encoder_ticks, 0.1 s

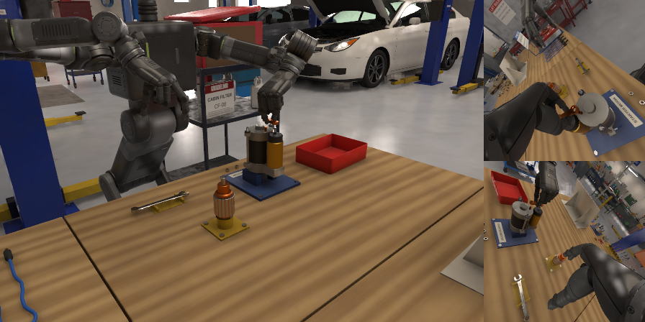R joints 126 73 -114 126 -91 58 -156, 402 -246 1081, 0 0 -100, 86 50 0, 94, tips 15 -8 124, 24 101 126, 7 102 125, -10 40 66, -21 39 59. L joints 77 23 -62 74 99 -83 -50, 509 40 1021, 0 0 -100, 14 99 0, 1, tips 16 -34 124, 16 -57 125, 7 -44 64, -9 -41 57, -21 -41 52. Torso joints 323. Base. Camera 1147 -740 1312, -64 66 -39, 72 69 -2
3480,2882,755,3479,1015,2709,276,94,15,-8,124,24,101,126,7,102,125,-10,40,66,-21,39,59,2922,2310,1342,2892,3176,1099,1477,1,16,-34,124,16,-57,125,7,-44,64,-9,-41,57,-21,-41,52,323,0,0,2048

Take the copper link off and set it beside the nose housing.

3481,2883,755,3480,1014,2709,276,95,15,-8,124,24,102,125,7,102,125,-10,41,66,-21,39,59,2917,2330,1343,2977,3159,1122,1571,0,17,-41,122,17,-50,123,7,-45,64,-10,-43,57,-21,-42,52,323,0,0,2048
